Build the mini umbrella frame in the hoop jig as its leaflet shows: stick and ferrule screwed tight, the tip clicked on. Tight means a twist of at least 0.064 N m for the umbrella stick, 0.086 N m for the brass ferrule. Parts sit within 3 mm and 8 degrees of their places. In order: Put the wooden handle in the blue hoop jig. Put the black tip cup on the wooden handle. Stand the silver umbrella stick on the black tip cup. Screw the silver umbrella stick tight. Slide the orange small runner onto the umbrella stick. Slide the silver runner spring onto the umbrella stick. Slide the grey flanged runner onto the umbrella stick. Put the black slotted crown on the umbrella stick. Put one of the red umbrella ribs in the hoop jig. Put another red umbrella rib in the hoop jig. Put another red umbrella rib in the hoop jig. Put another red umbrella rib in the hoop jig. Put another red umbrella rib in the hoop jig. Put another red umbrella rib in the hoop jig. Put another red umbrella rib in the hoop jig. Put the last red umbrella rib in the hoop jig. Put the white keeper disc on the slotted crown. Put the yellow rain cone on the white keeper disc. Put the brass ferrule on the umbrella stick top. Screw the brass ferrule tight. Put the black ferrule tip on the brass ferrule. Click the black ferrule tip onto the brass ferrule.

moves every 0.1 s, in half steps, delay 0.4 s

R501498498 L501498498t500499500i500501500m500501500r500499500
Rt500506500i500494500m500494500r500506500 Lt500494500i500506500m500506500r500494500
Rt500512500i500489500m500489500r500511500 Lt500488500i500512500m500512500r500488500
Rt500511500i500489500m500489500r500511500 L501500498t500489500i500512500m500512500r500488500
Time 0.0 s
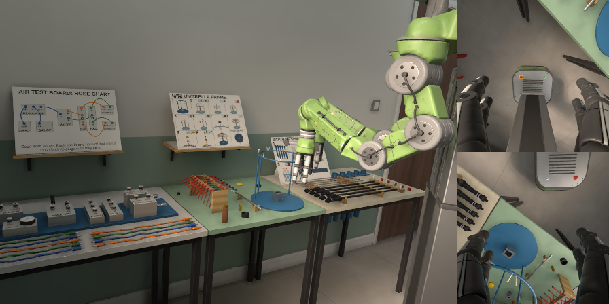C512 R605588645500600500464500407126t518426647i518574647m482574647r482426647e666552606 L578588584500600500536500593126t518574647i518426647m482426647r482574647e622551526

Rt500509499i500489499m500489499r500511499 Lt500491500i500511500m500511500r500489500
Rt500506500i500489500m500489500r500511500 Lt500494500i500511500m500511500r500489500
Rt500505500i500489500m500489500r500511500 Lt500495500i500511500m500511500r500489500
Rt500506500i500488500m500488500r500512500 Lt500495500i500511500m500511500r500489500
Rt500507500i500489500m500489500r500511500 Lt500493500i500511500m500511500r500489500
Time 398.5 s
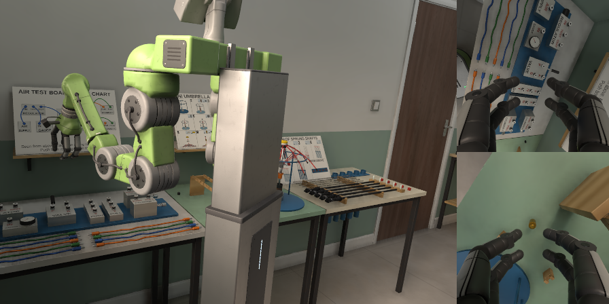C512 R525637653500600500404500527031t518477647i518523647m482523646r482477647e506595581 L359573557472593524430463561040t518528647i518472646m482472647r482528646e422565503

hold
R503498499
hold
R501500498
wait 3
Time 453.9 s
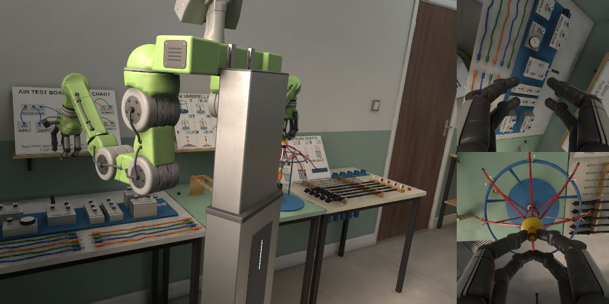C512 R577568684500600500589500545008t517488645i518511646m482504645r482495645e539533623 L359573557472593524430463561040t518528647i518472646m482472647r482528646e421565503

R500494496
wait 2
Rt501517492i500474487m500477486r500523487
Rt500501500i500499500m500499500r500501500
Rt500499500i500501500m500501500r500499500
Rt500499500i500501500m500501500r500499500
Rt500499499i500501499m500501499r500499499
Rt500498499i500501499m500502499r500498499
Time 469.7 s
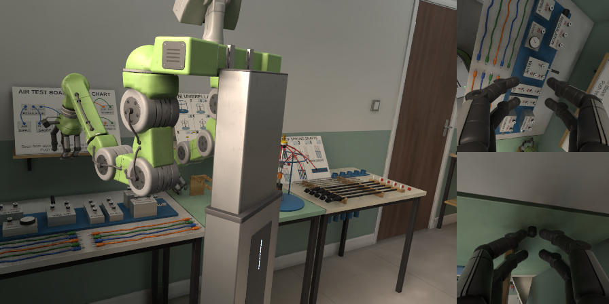C512 R448648692543582538434500575016t518485646i518517647m482516646r482485647e467578608 L359573557472593524430463561040t518528647i518472646m482472647r482528646e422565503

Rm500494499r500505500
R504502498i500500499m500494500r500505500
Rt500505499i500494498m500497499r500503499
Rt500510496i500486495m500490495r500510495
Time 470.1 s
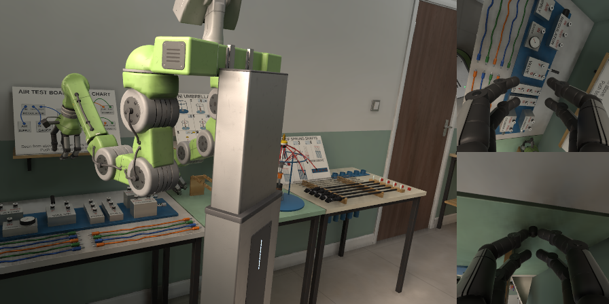C512 R448648692543582538434500575012t518487647i518515648m482511647r482491647e467578608 L359573557472593524430463561040t518528647i518472646m482472647r482528646e422565503

Rt500515494i500479491m500483490r500517490
Rt500515493i500478490m500482489r500518489
Ri500478490m500482490r500518490
Rm500483491
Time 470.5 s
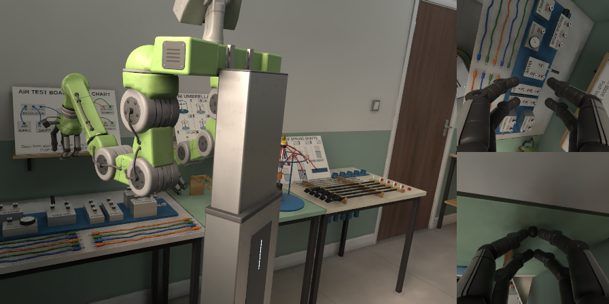C512 R449648692543582538434500575011t518487647i518514647m482507647r482494647e467578608 L359573557472593524430463561040t518528647i518472646m482472647r482528646e422565503

Rr500517491
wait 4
R502490497
R503478495
R502454488503500499500t500512495i500481492m500485493r500514493
R509440473505502496500t500507497i500487495m500491496r500509496
R514432446509504492500i500488496m500492497r500508497
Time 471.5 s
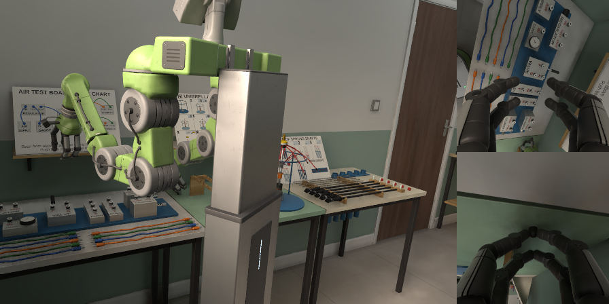C512 R449649692543582538434500575009t518489646i518513646m482506645r482495645e467578608 L359573557472593524430463561040t518528647i518472646m482472647r482528646e422565503

R520434424514504487500t500508497i500486495m500490496r500510496
R525436411515506486500t500510496i500484494m500488494r500512494
R527438407516506484500t500512495i500482492m500486493r500514493
R528438406516506484500t500514494i500481491m500484492r500516491
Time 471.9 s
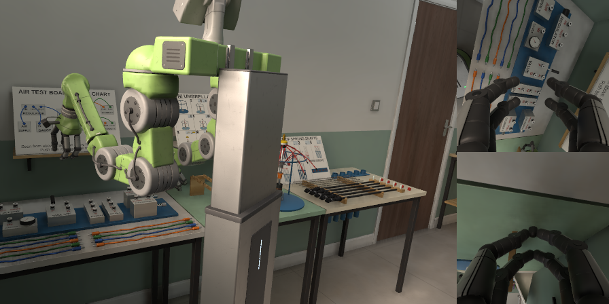C512 R449641689544581539434499575009t518488647i518513647m482506646r482495646e469579604 L359573557472593524430463561040t518528647i518472646m482472647r482528646e422565503

R529440408514508483500t500515493i500479490m500482491r500517490
R537440427512508486500
R546440450509508489500r500517491
R563436485503508495500
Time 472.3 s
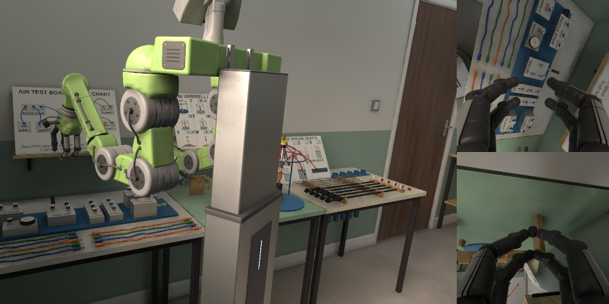C512 R454627672551572546436496577009t518488647i518513647m482506646r482495646e476582588 L359573557472593524430463561040t518528647i518472646m482472647r482528646e422565503

R579436515498506499500
R587436533496506502500
R589436537495506504500
R589434537495506504500
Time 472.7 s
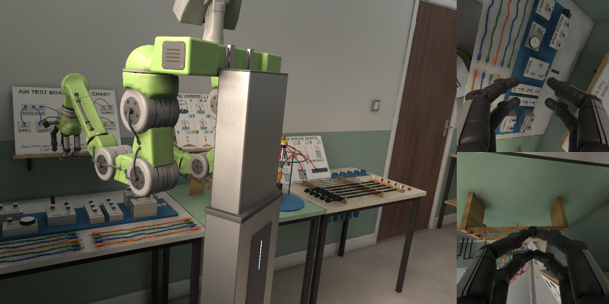C512 R462614657559563551438494578009t518488647i518513647m482506646r482496645e484582577 L359573557472593524430463561040t518528647i518472646m482472647r482528646e421565503

R589434537495506504500
R588434539495506504500
R588434539494506506500
R589434537493506508500
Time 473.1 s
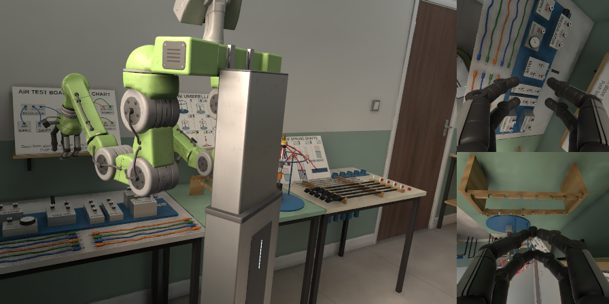C512 R479601663559566547441495581009t518488647i518513647m482506646r482496645e490579576 L359573557472593524430463561040t518528647i518472646m482472647r482528646e421565503

R590434535493506508500
R590434535492506509500
R590436535492506509500
R592440532493506508500
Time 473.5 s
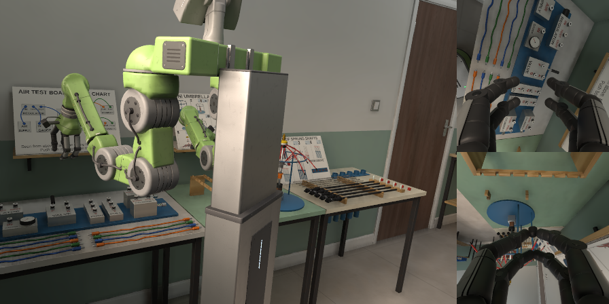C512 R495589670558570543444496583009t518488647i518513647m482506646r482496645e492574581 L359573557472593525430463561040t518528647i518472646m482472647r482528646e421565503

R594446528494504506500
R600456522495502504500
R606466516498502503500
R610472512499500502500
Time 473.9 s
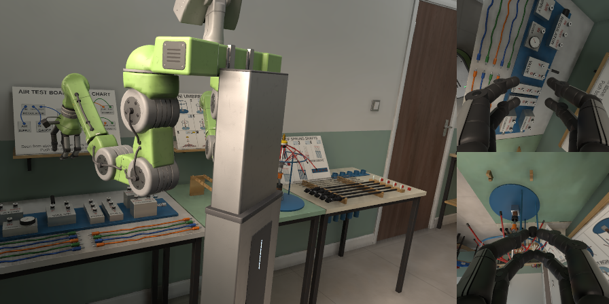C512 R516575679554577535449498586009t518488647i518513647m482506646r482496645e495566592 L359573557472593525430463561040t518528647i518472646m482472647r482528646e421565503

R611474510499500502500
R610476512
R610476512500500500500
R608476513500500500500
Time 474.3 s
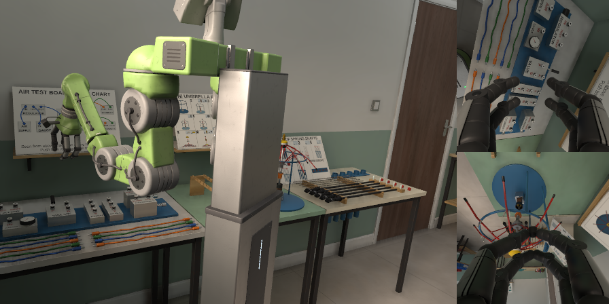C512 R537566684552580530451499587009t518488647i518513647m482506646r482496645e502559602 L359573557472593524430463561040t518528647i518472646m482472647r482528646e421565503

R600478511500500500500
R578482508500500500500
R554486503
R525492500
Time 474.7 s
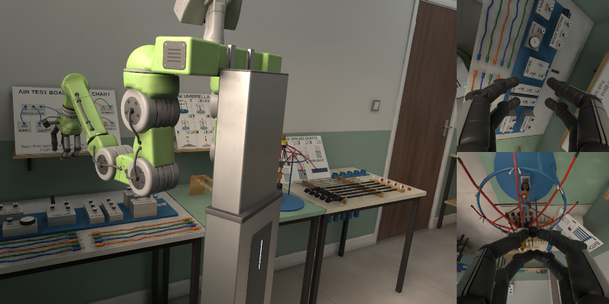C512 R561560687551581529451500587009t518488647i518513647m482506646r482496645e513554609 L359573557472593525430463561040t518528647i518472646m482472647r482528646e421565503

R508496498t500512495i500482492m500485493r500514493
Rt500508497i500487495m500491496r500508496
R499500497t500507497i500489496m500493497r500507497
Rr500507497
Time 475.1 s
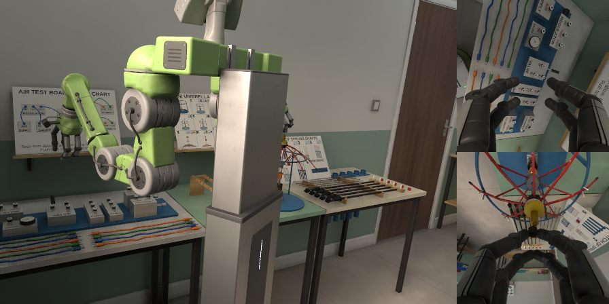C512 R578557689550582528451500587009t518488647i518513647m482506646r482495645e522550614 L359573557472593524430463561040t518528647i518472646m482472647r482528646e421565503

hold
hold
R500500496
hold
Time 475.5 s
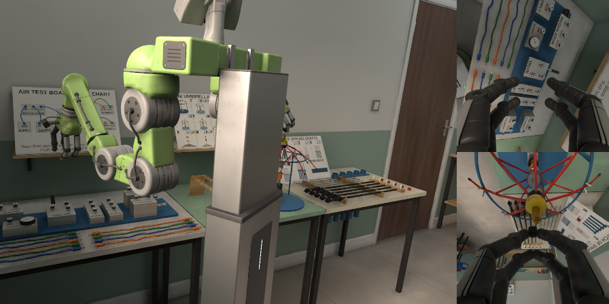C512 R579557689550582528451500587009t518488647i518513647m482506646r482495646e523550614 L359573557472593524430463561040t518528647i518472646m482472647r482528646e421565503

hold
hold
R497498501
R496500502
R495502504
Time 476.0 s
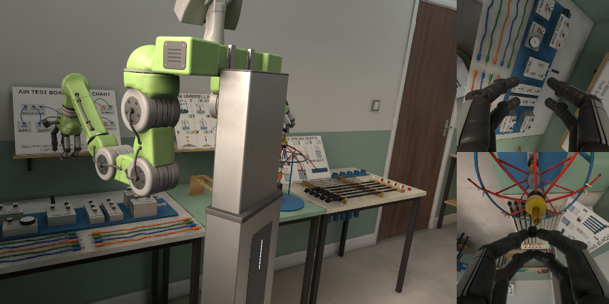C512 R579557689550582528451500587010t518487647i518513647m482506646r482495646e522550614 L359573557472593524430463561040t518528647i518472646m482472647r482528646e421565503

R496504502
R498504499
R499504497
hold
hold
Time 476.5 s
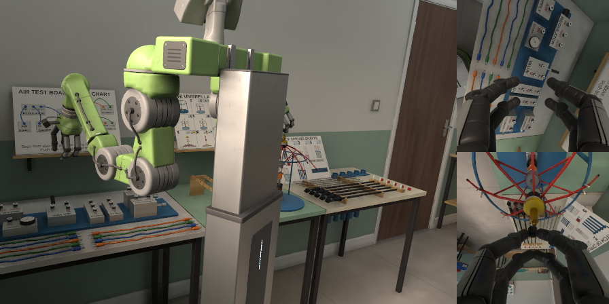C512 R578557690550582528451500587010t518487647i518513647m482506646r482495646e522550614 L359573557472593524430463561040t518528647i518472646m482472647r482528646e421565503

hold
hold
hold
R500500496
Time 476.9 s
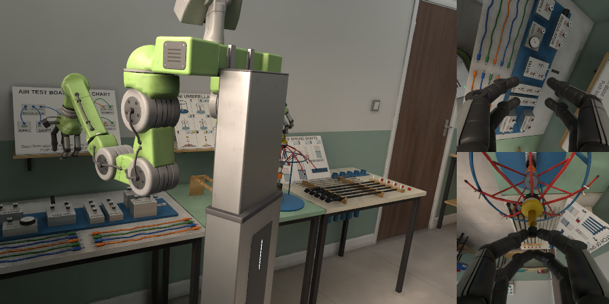C512 R577558691550582528451500587010t518487647i518513647m482506646r482495646e522551614 L359573557472593524430463561040t518528647i518472646m482472647r482528646e421565503

R500502496
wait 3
Rt500504498i500495498m500496498r500504498
Rt501500500i500499500m500499500r500501500
Rt500499500i500501500m500501500r500499500
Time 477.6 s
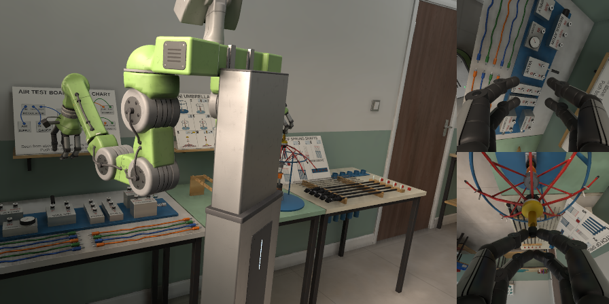C512 R577559690550582528451500587010t518488647i518513647m482506646r482495646e522551614 L359573557472593524430463561040t518528647i518472646m482472647r482528646e421565503

Rt500498500i500502500m500502500r500498500
Rt500498500i500502500m500502500r500498500
Rt500497500i500503500m500503500r500497500
Rt500493500i500508500m500511500r500488500
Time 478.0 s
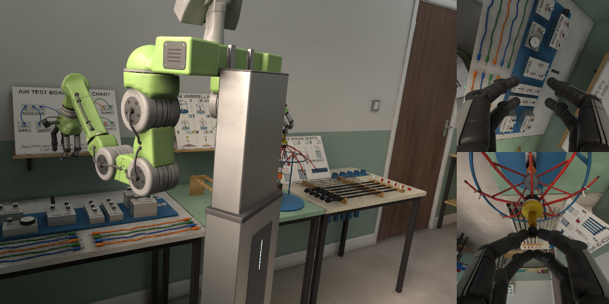C512 R577559690550582528451500587011t518487647i518514647m482507646r482494646e522551614 L359573557472593524430463561040t518528647i518472646m482472647r482528646e421565503

Rt500489499i500511499m500516500r500483500
Rt500492499i500508499
Rt500496500i500504500
hold
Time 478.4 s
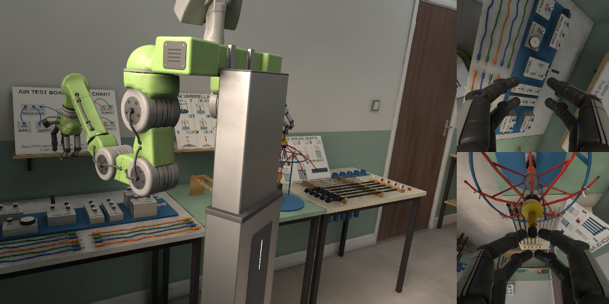C512 R577559691550582528451500587017t518484647i518516647m482510646r482491646e522551614 L359573557472593524430463561040t518528647i518472646m482472647r482528646e421565503

hold
hold
hold
hold
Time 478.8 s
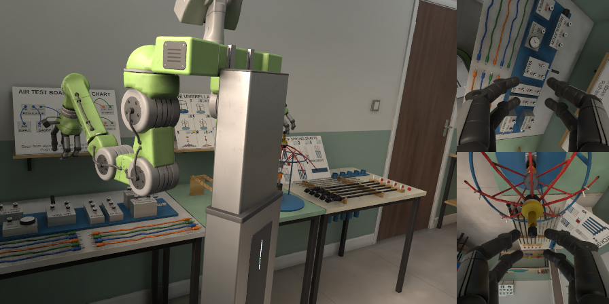C512 R577559690550582528451500587035t518474647i518525647m482525646r482475646e522551614 L359573557472593524430463561040t518528647i518472646m482472647r482528646e421565503

hold
R498496495
R492494491
R482490487499500502500
R475486483498500503500
R478486485494500510500t500495500i500506500m500506500r500494500e499482506
R488490489487500523500t500489500i500511500m500511500r500489500e519464520
R502494497480500535500t500484500i500516500m500516500r500484500
R514498503476500542500t500483500i500518500m500518500r500482500
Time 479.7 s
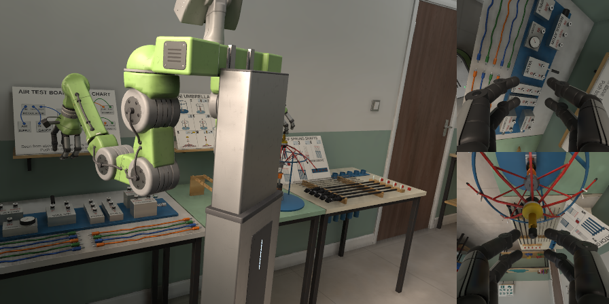C512 R575558689550582528451500587035t518475647i518525647m482525646r482475646e521551613 L359573557472593524430463561040t518528647i518472646m482472647r482528646e421565503

R519500504474500545500t500487500
R519498504476500546500m500508500r500492500
R513496501480500539500
R509496500487500527500
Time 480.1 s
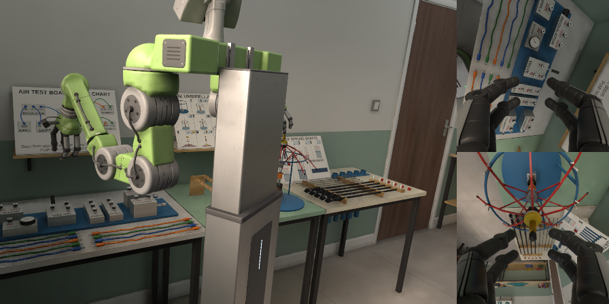C512 R572556688537590521451500587054t518465647i518534647m482534646r482466646e524543616 L359573557472593525430463561040t518528647i518472646m482472647r482528646e421565503

R505498498494498515500
hold
R500498496501500503500
R499498497
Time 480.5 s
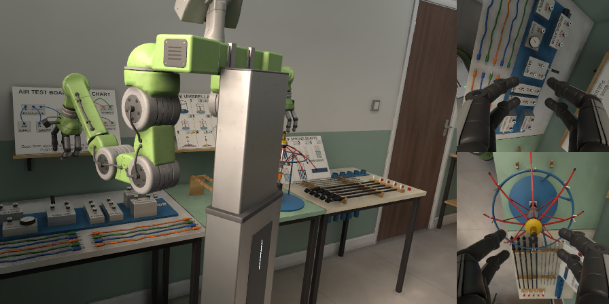C512 R575557689507600503451501587079t518452647i518547647m482547647r482453647e535523624 L359573557472593524430463561040t518528647i518472646m482472647r482528646e421565503

hold
hold
R502510497
R501526498501500498500
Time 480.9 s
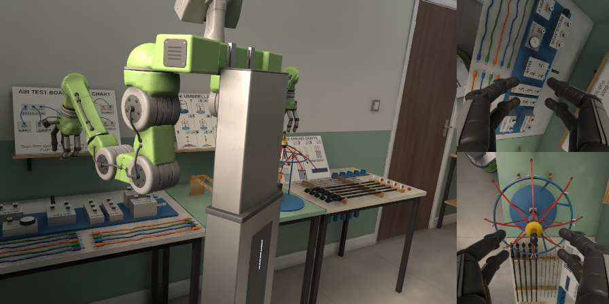C512 R575557689500600500451500587080t518452647i518547647m482547647r482453647e538519626 L359573557472593524430463561040t518528647i518472646m482472647r482528646e421565503

R501550498
R501568498
R501578498
R501576498
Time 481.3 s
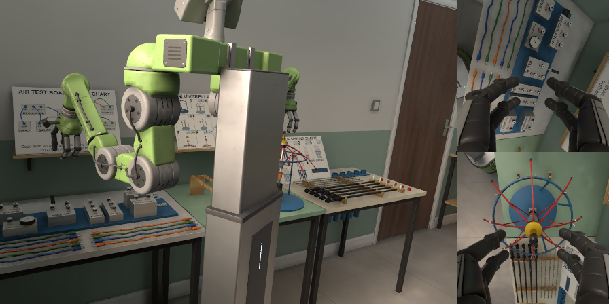C512 R575559689500600500451500587080t518452647i518547647m482547647r482453647e538520626 L359573557472593524430463561040t518528647i518472646m482472647r482528646e421565503

R501564498
R501548498
R502532497e499524497
R500518496e499514497
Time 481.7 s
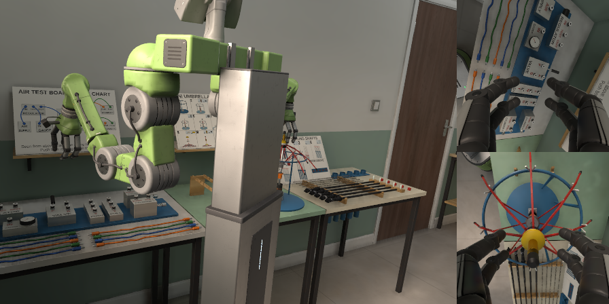C512 R575573689500600500451500587080t518452647i518547647m482547647r482453647e538532626 L359573557472593524430463561040t518528647i518472646m482472647r482528646e421565503

R500510496e501510498
R499508497e500508500
R501508498e498506499
R501510498e498506499
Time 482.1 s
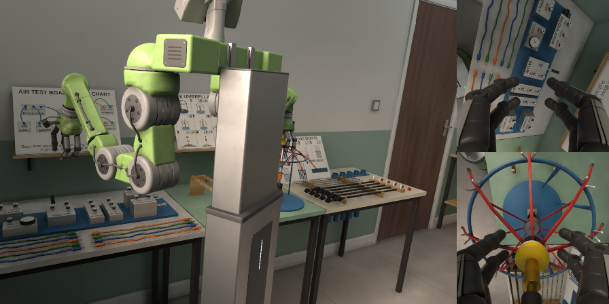C512 R575583689500600500451500587080t518452647i518547647m482547647r482453647e538540625 L359573557472593524430463561040t518528647i518472646m482472647r482528646e421565503

R500510496e498508499
R500512496500500500500e498510499
R502514497e498510499
R501516498
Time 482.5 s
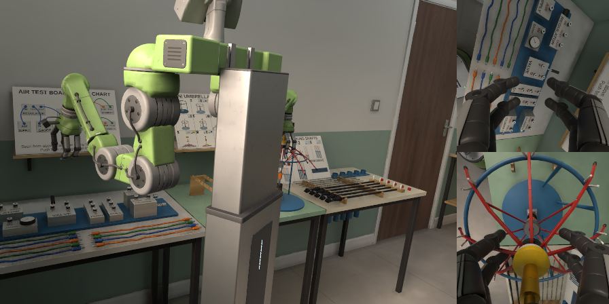C512 R575585690500600500451500587080t518452647i518547647m482547647r482453647e537542625 L359573557472593524430463561040t518528647i518472646m482472647r482528646e421565503

R499516497
R499514497
hold
hold
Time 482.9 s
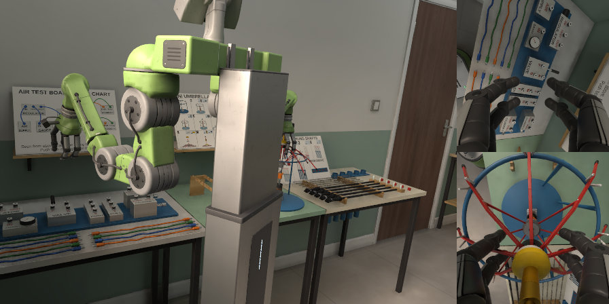C512 R575586689501600501451500587080t518452647i518547647m482547647r482453647e537543625 L359573557472593524430463561040t518528647i518472646m482472647r482528646e421565503

hold
R502508497
R503506495
R501502494
R501496494
R500488496
R500476496
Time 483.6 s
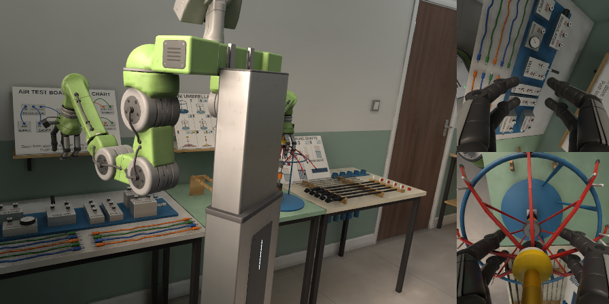C512 R575586690501600501451500587080t518452647i518547647m482547647r482453647e537543625 L359573557472593524430463561040t518528647i518472646m482472647r482528646e421565503

R500462496
R500444496
R500430496
R500418496
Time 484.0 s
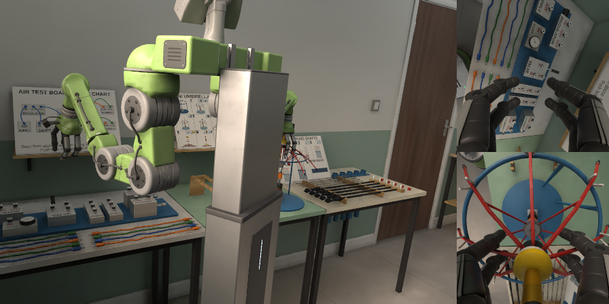C512 R575586689500600500451500587080t518452647i518547647m482547647r482453647e537543625 L359573557472593524430463561040t518528647i518472646m482472647r482528646e421565503

R500414496
R499412497
R499420497
R500438496
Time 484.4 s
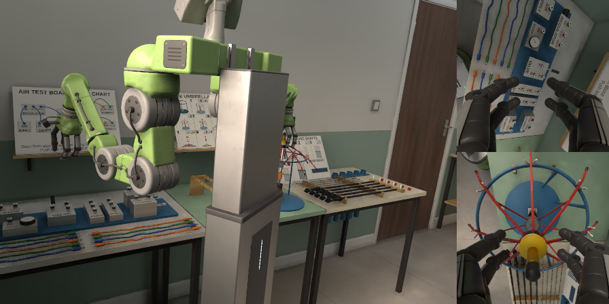C512 R575575689500600500451500587080t518452647i518547647m482547647r482453647e538535625 L359573557472593524430463561040t518528647i518472646m482472647r482528646e421565503

R500458496
R500478496
hold
hold
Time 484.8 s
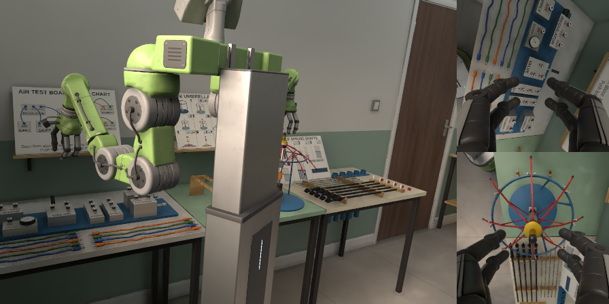C512 R575558689501600500451500587080t518452647i518547647m482547647r482453647e538520626 L359573557472593524430463561040t518528647i518472646m482472647r482528646e421565503

hold
R500494496 L499494497
R500482496e502490501 L499484497e501484503
R500466496e502476504 L502468497e499470502
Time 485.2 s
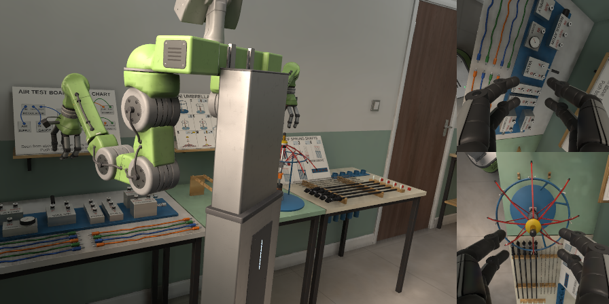C512 R575552689500600500451500587080t518452647i518547647m482547647r482453647e538515626 L359573557472593524430463561040t518528647i518472646m482472647r482528646e421565503

R502452497e501460503 L502454497e499458502
R502452497e501456503 L502452497e499456502
R500454496e501458503 L500454496e499456502
R499460497e499462502 L499460497e499460502
R499460497e499462502 L501460498e499460502
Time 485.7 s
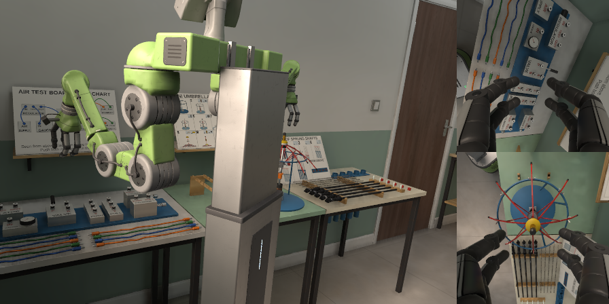C512 R575549689500600500451500587080t518452647i518547647m482547647r482453647e538512626 L359570557472593524430463561040t518528647i518472646m482472647r482528646e421562503

R500462496e500464500 L501462498e502462501
R500460496e502464501 L502462497e502462501
R502460497e501464503 L500462496e500462500
R502460497e501464503 L500462496e500462500
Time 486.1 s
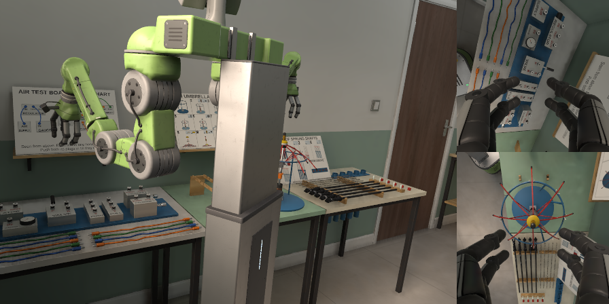C512 R575540689500600500451500587080t518452647i518547647m482547647r482453647e538503626 L359561557472593524430463561040t518528647i518472646m482472647r482528646e421552503

R500470496e500470500 L501470498e502468501
R500484496e498484499 L501484498e503482499
Le502494501
hold
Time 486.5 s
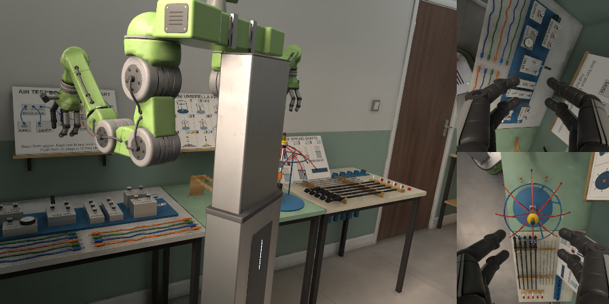C512 R575531689500600500451500587080t518452647i518547647m482547647r482453647e538495626 L359552557472593524430463561040t518528647i518472646m482472647r482528646e421544503

hold
hold
hold
hold
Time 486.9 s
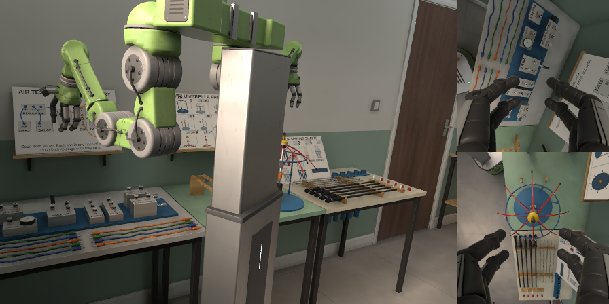C512 R575527689500600500451500587080t518452647i518547647m482547647r482453647e538491626 L359548557472593524430463561040t518528647i518472646m482472647r482528646e421540503

hold
hold
hold
hold
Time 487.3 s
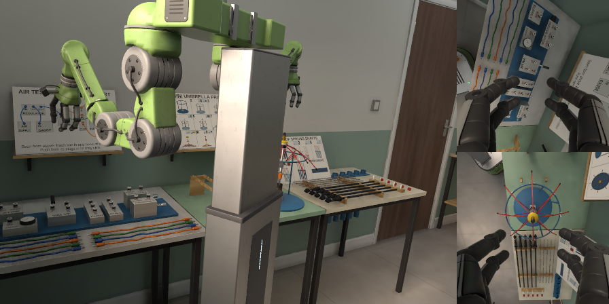C512 R575527689500600500451500587080t518452647i518547647m482547647r482453647e538491626 L359548557472593524430463561040t518528647i518472646m482472647r482528646e421540503

hold
hold
